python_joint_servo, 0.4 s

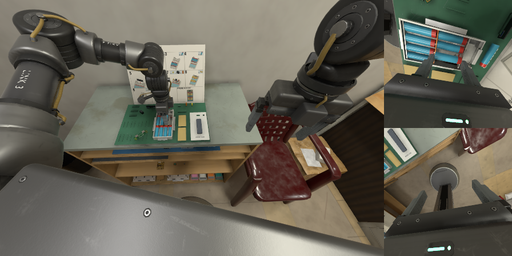R joints 153 21 -118 135 -46 39 -155, 337 -146 1171, 0 0 -100, 0 -100 0, 110. L joints 103 31 -114 106 -71 6 89, 509 230 935, 0 0 -100, 97 26 0, 64. Torso joints 745. Base. Camera 121 15 1430, 57 12 -81, 21 -98 0
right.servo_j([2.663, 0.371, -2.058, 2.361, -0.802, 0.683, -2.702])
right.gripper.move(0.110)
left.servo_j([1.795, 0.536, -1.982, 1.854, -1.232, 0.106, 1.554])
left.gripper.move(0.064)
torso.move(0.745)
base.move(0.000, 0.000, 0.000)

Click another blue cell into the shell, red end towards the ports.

left.servo_j([1.773, 0.534, -1.987, 1.844, -1.221, 0.086, 1.547])
left.gripper.move(0.055)
